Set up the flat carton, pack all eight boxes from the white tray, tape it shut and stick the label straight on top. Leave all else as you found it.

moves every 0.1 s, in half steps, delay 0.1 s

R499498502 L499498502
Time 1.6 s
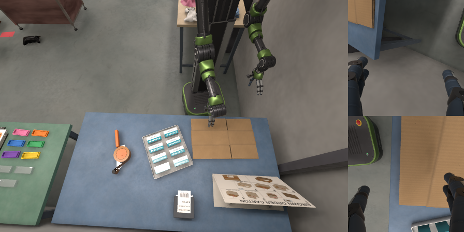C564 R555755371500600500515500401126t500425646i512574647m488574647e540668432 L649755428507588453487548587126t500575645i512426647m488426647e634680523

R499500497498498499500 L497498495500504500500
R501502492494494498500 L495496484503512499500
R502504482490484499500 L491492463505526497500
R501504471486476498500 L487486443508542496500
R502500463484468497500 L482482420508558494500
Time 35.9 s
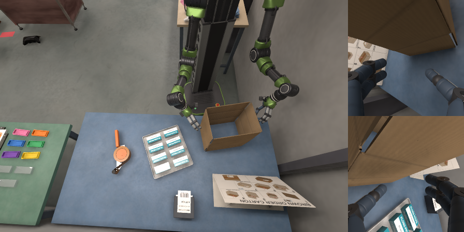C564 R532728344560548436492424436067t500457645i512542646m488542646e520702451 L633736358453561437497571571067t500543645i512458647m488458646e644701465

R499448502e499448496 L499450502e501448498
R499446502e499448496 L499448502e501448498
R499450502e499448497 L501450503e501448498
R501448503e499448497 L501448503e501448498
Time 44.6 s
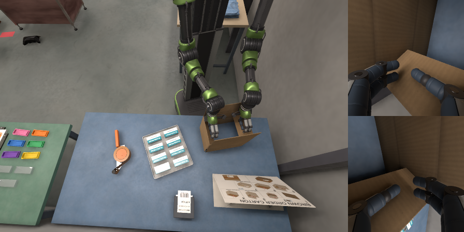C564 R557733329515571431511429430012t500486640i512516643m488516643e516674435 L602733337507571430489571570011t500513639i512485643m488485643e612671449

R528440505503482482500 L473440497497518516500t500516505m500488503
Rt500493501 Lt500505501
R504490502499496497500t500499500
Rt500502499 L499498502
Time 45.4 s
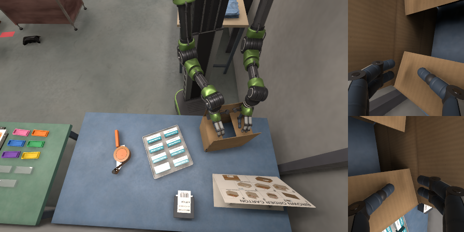C564 R562724330529570434512429430040t500471646i512528646m488528646e516674435 L598724336493570429489571570039t500529646i512473646m488472646e612671450

R505450509497484503500 L495452511497514501500
R509428508496474505500 L492430518497522503500
R517406501493460506500 L486408527494532504500
R524394491491448507500 L482396536491542505500
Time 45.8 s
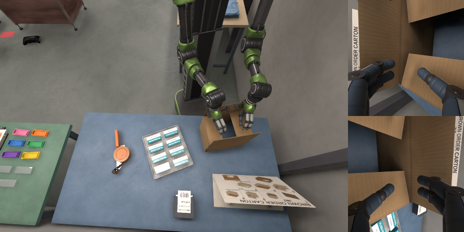C564 R563713331536569437523428434040t500471645i512528646m488528646e516674434 L596713339484568429497572570039t500529646i512473646m488472646e613672452

R531396474489438511500 L474398545487552505500
R538408457488432512500 L471410553483558504500
R544426443488428512500 L463424560481560503500
R547444435491426511500 L458438567481560503500
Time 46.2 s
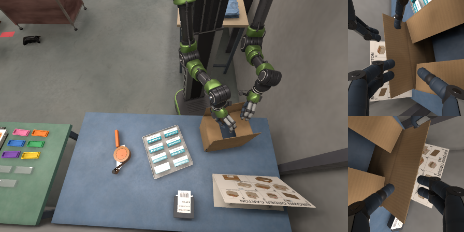C564 R570697325554568450550427454040t500471645i512528646m488528646e520670422 L591697347460561432516578561039t500529646i512473646m488472646e614674457

R545464435493426510500 L454454578481560503500
R543482436495426511500 L450470585482560501500
R538502442499428508500 L451490590486558498500
R534518451499432506500 L453508591488556497500
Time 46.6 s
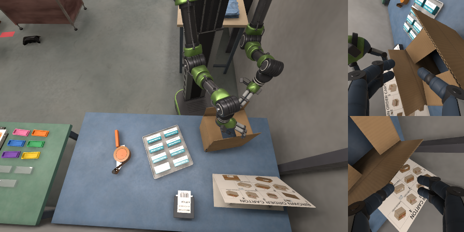C564 R578693313567570476568429483040t500471645i512528646m488528646e525660404 L582690361437555445535583543039t500529646i512473646m488472646e615675465

R528536466503436503500 L459530580494552493500
R522548479504440502500 L465550566498548488500
R517552492506448501500 L473560547500542485500
R513550501504458500500 L478564530501536483500
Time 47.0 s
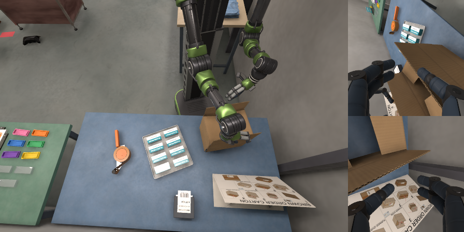C564 R583700309570571504571430508040t500471645i512528646m488528646e529649391 L575698373427558464550582528039t500529646i512473646m488472646e615676471

R508540506504468500500 L486554518501528483500
R505528509503478499500 L490540509501518487500
R501514507 L496524505501510492500
R499506508500494500500
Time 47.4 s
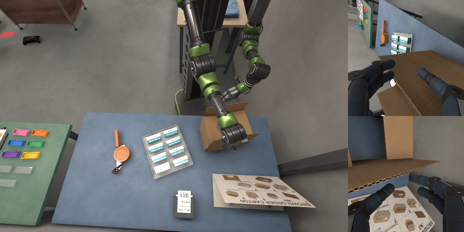C564 R584707310569571517568429517040t500471645i512528646m488528646e531643386 L573706375427564474560577521039t500529646i512473646m488472646e614676470

hold
hold
hold
R500498504 L500498496
R500498511500502500500 L500498489
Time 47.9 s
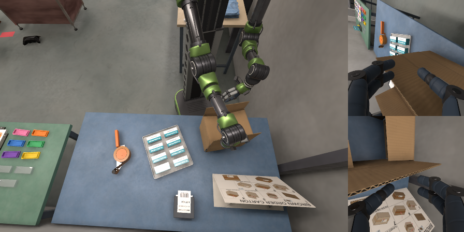C564 R584707310569571517568429518040t500471645i512528646m488528646e531643386 L573707376428564475561577521039t500529646i512473646m488472646e614676470

R498498519 L502498479
R497498527 L504498469
R495498537 L505498459
R496498546502500501500 L505500452500502500500
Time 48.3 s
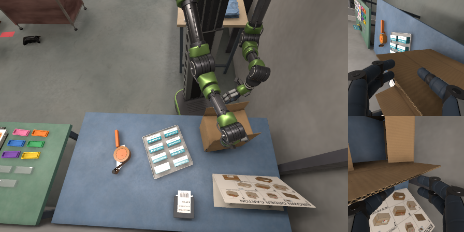C564 R584707313569571517569429517040t500471645i512528646m488528646e530648390 L573706371428564475561577521039t500529646i512473646m488472646e614675465

R492500553i500500501 L507500449
R493504556 L509504447
R493510558 L509508447
R493518558 L508514447
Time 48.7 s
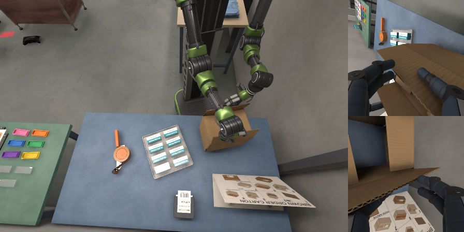C564 R582707321568571516569430517041t500470646i512528647m488528646e528655398 L575707363427564476561577521039t500529646i512473646m488472646e613673456

R493526558 L507520449
R492534553 L508528451
R494540550t500501500 L507536457t500501500
R495546543 L506542461
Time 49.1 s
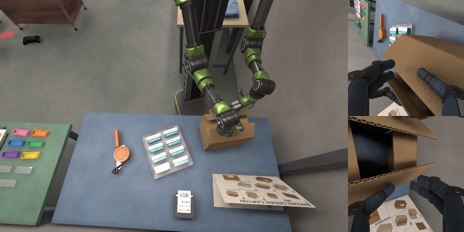C564 R581711329568571516569430518038t500473645i512528647m488528646e526661405 L576711354427564476561577521037t500527645i512473646m488472646e613671449

R496548535t500498501 L504544469
R497546527t500496501 L503542477t500505501
R498538519t500494501 L504536486
R498530514 L503528493t500506501
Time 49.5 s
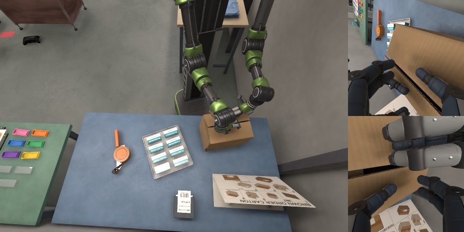C564 R580718334568571517569430517035t500475645i512528647m488528646e525664409 L577718349427564476561577521036t500526645i512473646m488472646e613670445

R500520511t500493502 L502518496t500507501
Rt500492502
Rt500492502 Lt500508502
Rt500492502 Lt500508502
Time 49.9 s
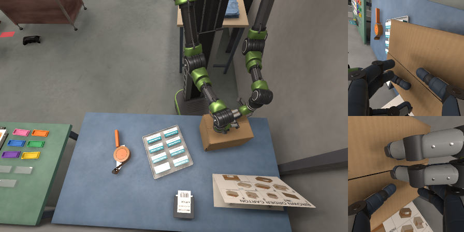C564 R580720335569571517569429517037t500474645i512528647m488528646e524664410 L577720348427564476561577521037t500527645i512473646m488472646e613669444

Rt500491501 Lt500509502
hold
Rt500490501
R499504502t500487501i500503499m500504500 L500504504t500509501
R498496499t500476500i500512499m500512500 L499496506t500510502
R501484494t500473500i500512500m500512501 L499484513
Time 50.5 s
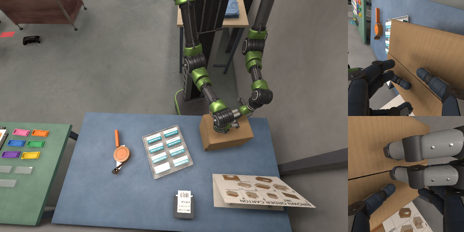C564 R581720335569571517569429517043t500471645i512531646m488531646e525664410 L577720348427564475561577521039t500528645i512473646m488472646e613669444

R499468482t500472499m500509500 L499466523
R501454468t500475499m500504500 L497450538
R495442450 L501440553
R487438438500502500500 L507438566t500503500
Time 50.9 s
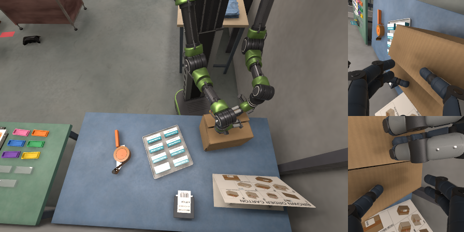C564 R581713331568571517569429517076t500446644i512540647m488540647e526661405 L577713353428564475561576521045t500534647i512473646m488472646e613671449

R469446426499508502500t500497500 L521446568t500501499
R448458419498516504500t500502501 L532456564499498502500t500498499
R427474417498530506500t500511501 L540466550497496501500t500495499
R410490420498546506500t500513501 L542472533497494501500t500494499
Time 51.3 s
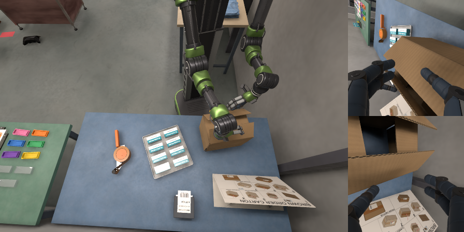C564 R573705317568572511571431511076t500446645i512540647m488540647e524655396 L581704363428564474560577521044t500534646i512473646m488472646e615674459

R400506433501560507500t500512501 L542476514497494501500
R398518450505570509500t500507500 L540478502497492501500
R405532473510576507500 L539478495496492500500t500499500
R414542494515578504500 L538480492496492500500
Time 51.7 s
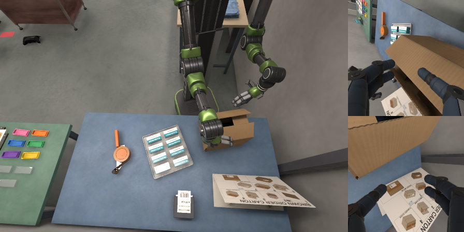C564 R556708306565575487573434480065t500458645i512540647m488540647e518655395 L589700364429563469559577522040t500529645i512473646m488472646e616675461

R423550517521578502500 L538480492496492500500
R429552533523576501500 L538482492496492500500
R437554545525576498500 L538482492494492499500
R440556553528576497500 L535482493494492499500
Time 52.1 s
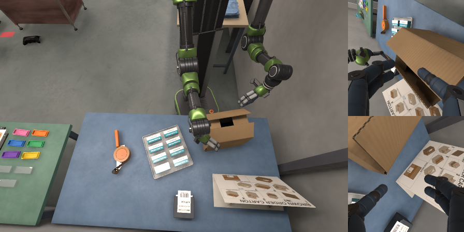C564 R543717309554579469554440442064t500458645i512540647m488540647e514661402 L595697362430562464558578523039t500529645i512473646m488472646e617674461

R443556556528576497500 L535482493494492499500
R444556561529574497500 L535482493496492500500
R445556563529574497500 L538482492496490500500
R446556566529574497500 L538482492496490500500
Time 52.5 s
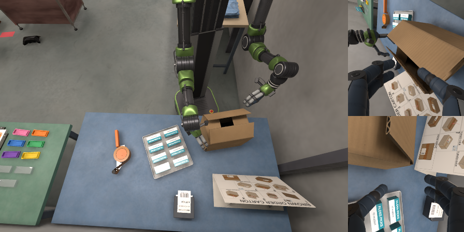C564 R533727318539584462520452415064t500458645i512540647m488540647e510666411 L602694361432561459557579523039t500529645i512473646m488472646e618674461

R448554567529576497500 L537482494496490500500
R447552569529576497500 L535480493495492502500
R446548570529574497500 L535480493495492502500
R446548570529574497500 L535480493494492499500
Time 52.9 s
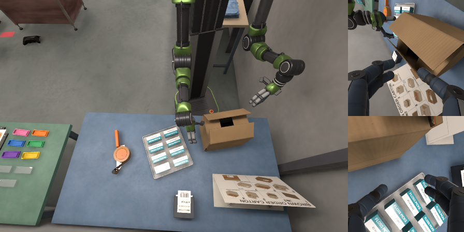C564 R523737330523590463478468408064t500458645i512540647m488540647e508670420 L608691359434559453555580524039t500529645i512473646m488472646e619674460

R447546573529574497500 L535482493494492499500
R447546573531574498500 L537482494496492500500
R446544575531574498500 L537480494496492500500
R447540573530574500500 L537480494496492500500
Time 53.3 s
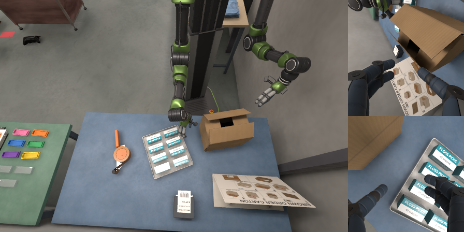C564 R513745342509596473439485422064t500458645i512540647m488540647e506673428 L615688358437558449554581524039t500529645i512473646m488472646e621674460

R448540576530574500500 L535480493494492499500
R451538575530574500500 L535482495496490500500
R455536570528568501500 L532484496496492500500
R461530561526560500500 L529486497496492500500
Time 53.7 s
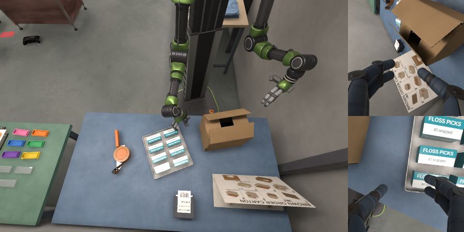C564 R504752355501599490411496455064t500458645i512540647m488540647e504674435 L621685356439556444552582525039t500529645i512473646m488472646e622674459

R470522546519544502500 L522488499
R480514533513530501500 L513492499
R490508518506516501500 L507494499
hold
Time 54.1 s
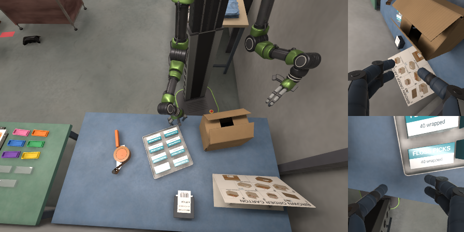C564 R500756362499600499403499475064t500458645i512540647m488540647e504675438 L624683356440555442552582525039t500529645i512473646m488472646e623674458

hold
R499498502
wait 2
B500496500
B501489500
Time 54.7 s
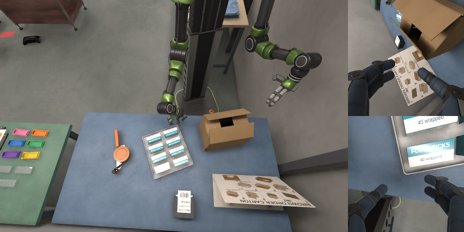C564 R499756362499600499403499476064t500458645i512540647m488540647e504675438 L624683355440555442552582525039t500529645i512473646m488472646e622674458

B502480500
B503472500
L489498500 B504464500
B505457499
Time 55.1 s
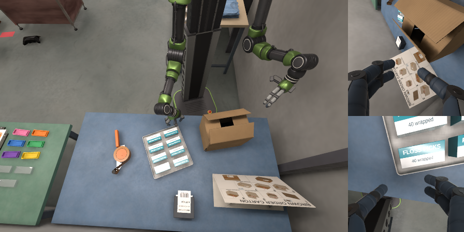C564 R491755359499600499403499476064t500458645i512540647m488540647e493675434 L616683353440555442552582525039t500529645i512473646m488472646e612674454

B505451499
B505445499
B506441500
B507437500
